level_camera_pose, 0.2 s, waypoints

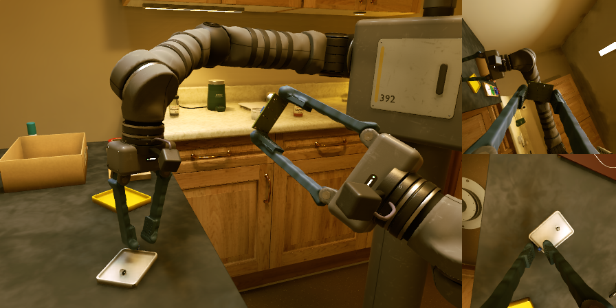R -149 307 517, -8 99 -6, -69 -10 -72, 18. L 61 91 436, -66 -35 67, 52 -85 6, 48. Camera 345, 0 30 95, 100 -1 0
R463577379492599494431490428018 L515523359434465567552415506048

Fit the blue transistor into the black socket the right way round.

R464577379488599491472488405018 L515523359434465567552415506039
